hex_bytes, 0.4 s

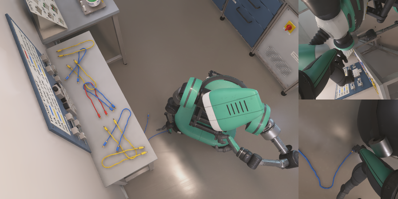R 66 2136 518, -70 65 -28, 63 75 18, 96, tips 15 -36 106, 21 130 107, 3 130 108, -12 131 104, -30 123 86. L 331 1298 245, -95 30 3, -3 0 -100, 14, tips 18 -26 106, 17 -68 108, 6 -43 74, -10 -40 66, -21 -39 60. Base. Camera 2209, -2 93 36, 100 2 0

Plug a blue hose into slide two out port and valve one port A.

800800800800800800000800800800800800800800800800800800800800800800800800800800800800DA0800800800800800800800800800800800800800800800800800800
